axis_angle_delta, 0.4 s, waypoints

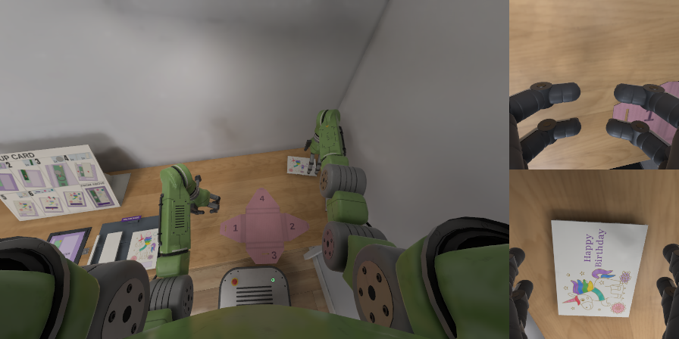R 633 -316 65, 0 0 -100, -99 10 0, 126, tips 18 -74 147, 18 74 147, -18 74 147, -18 -74 147. L 391 180 63, 0 -17 -99, 0 -99 17, 27, tips 18 24 130, 18 -20 130, -18 -20 130, -18 19 130. Base. Head -2 55. Camera 106 -4 752, 57 -2 -82, -4 -100 0

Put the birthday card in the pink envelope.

right position: 0.0 0.1 -0.9; thumb: 0.0 0.0 0.0; index: 0.0 0.0 0.0; middle: 0.0 0.0 0.0
left position: 0.0 0.0 -0.9; gripper: 2.7; thumb: 0.0 -0.2 0.0; index: 0.0 -0.2 0.0; middle: 0.0 -0.2 0.0; ring: 0.0 0.2 0.0
base: 0.0 0.0 0.0
head: 0.0 -0.1
